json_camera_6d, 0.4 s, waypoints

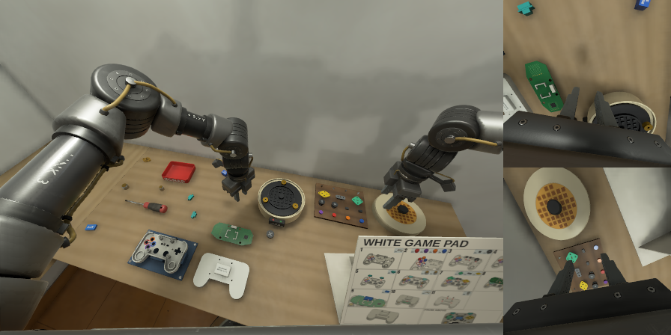R 446 102 626, 2 65 76, -32 72 -61, 50. L -41 102 709, 2 65 76, 68 -56 46, 30. Base. Camera 703, -2 -66 -76
{"right": {"position": [0.446, 0.102, 0.626], "rotation": [0.947, 0.231, -0.225, -0.322, 0.720, -0.615], "gripper": 0.050}, "left": {"position": [-0.041, 0.102, 0.709], "rotation": [-0.729, -0.509, 0.457, 0.684, -0.564, 0.463], "gripper": 0.030}, "base": [0.000, 0.000, 0.000]}

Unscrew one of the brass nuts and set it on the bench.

{"right": {"position": [0.406, 0.080, 0.646], "rotation": [0.965, 0.182, -0.188, -0.261, 0.734, -0.627], "gripper": 0.050}, "left": {"position": [-0.039, 0.099, 0.711], "rotation": [-0.729, -0.509, 0.457, 0.684, -0.564, 0.463], "gripper": 0.030}, "base": [-0.001, 0.000, -0.068]}
